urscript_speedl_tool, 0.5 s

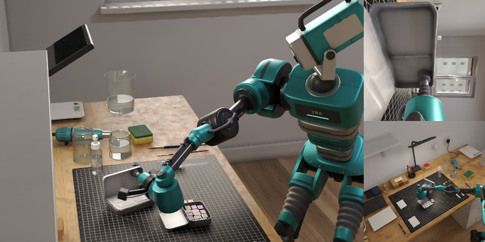R -137 751 1462, -55 4 83, -20 -98 -9, 0. Camera 823, 0 38 93, 100 0 0

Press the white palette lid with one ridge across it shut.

speedl(in_tool([-0.001, 0.001, -0.008, -0.08, -0.01, 0.01]), a=5)
rq_move(255)
